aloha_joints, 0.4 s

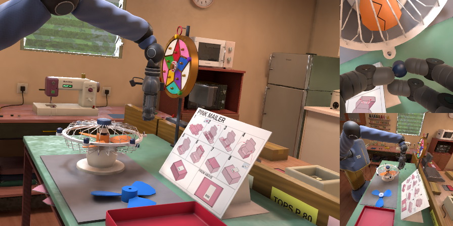R joints 129 14 -124 82 -73 40 72, 857 -62 1058, 0 0 -100, 17 99 0, 0, tips 0 -14 159, 15 19 161, -15 -1 156. Torso joints 532. Base. Camera 638 -1499 1333, 20 97 -16, 98 -19 10
[2.247, 0.248, -2.160, 1.431, -1.282, 0.696, 1.255, 0.00, 0.000, -0.014, 0.159, 0.015, 0.019, 0.161, -0.015, -0.001, 0.156, 0.532, 0.000, 0.000, 0.000]

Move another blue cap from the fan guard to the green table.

[2.215, 0.061, -2.197, 1.219, -1.279, 0.787, 1.399, 0.00, 0.000, -0.007, 0.155, 0.015, 0.006, 0.155, -0.015, 0.000, 0.156, 0.532, 0.000, 0.000, 0.000]
